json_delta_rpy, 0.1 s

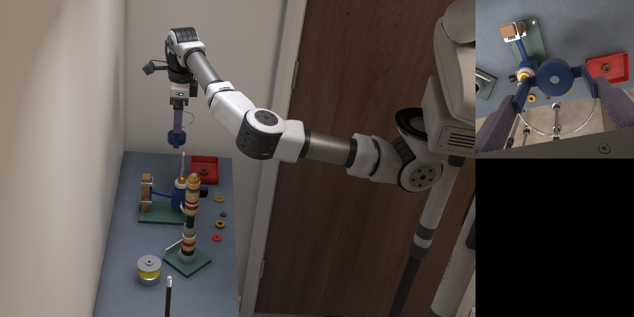R 819 -193 269, 0 1 -100, 17 -98 -1, 87. Camera 544 1287 1189, 6 -82 -56, -98 -14 10

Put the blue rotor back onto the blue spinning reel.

{"arm": {"position": {"x": -8.1, "y": 16.9, "z": 14.9}, "rotation": {"roll": 0.0, "pitch": -0.2, "yaw": -0.2}, "grip": 0.70}}
